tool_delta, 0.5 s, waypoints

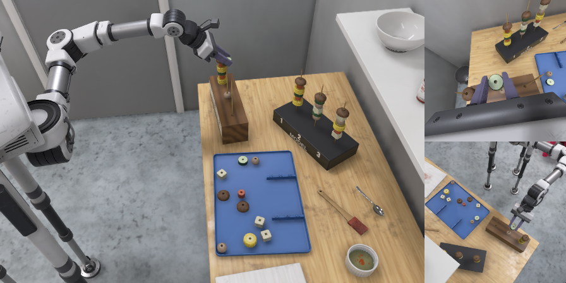R 10 777 1072, 70 70 11, 16 0 -99, 30. Base. Camera 1044, -4 74 67, 100 5 0

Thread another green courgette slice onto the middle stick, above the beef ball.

R468500529500500500498 B500500500
